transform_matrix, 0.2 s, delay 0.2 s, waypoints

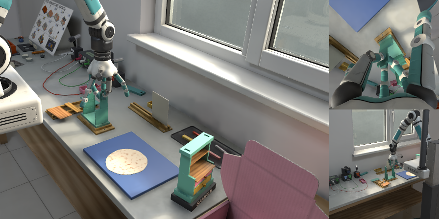R 455 122 912, -1 -1 -100, -4 100 -1, 2, tips 0 -7 145, 100 -32 140, 6 9 146, -4 9 146, -89 -29 145. Base. Camera -51 -873 1461, 56 68 -47, 80 -60 7
matrix: -0.999 -0.038 -0.012 0.455 -0.038 0.999 -0.009 0.122 0.013 -0.008 -1.000 0.912; gripper: 0.002; thumb: 0.000 -0.007 0.145; index: 0.100 -0.032 0.140; middle: 0.006 0.009 0.146; ring: -0.004 0.009 0.146; little: -0.089 -0.029 0.145
base: 0.000 0.000 0.000

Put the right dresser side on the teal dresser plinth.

matrix: -0.999 -0.038 -0.014 0.454 -0.038 0.999 -0.010 0.122 0.014 -0.009 -1.000 0.911; gripper: 0.023; thumb: 0.000 -0.020 0.143; middle: 0.013 0.017 0.146; ring: -0.011 0.017 0.146; little: -0.090 -0.029 0.145
base: 0.001 0.000 0.000
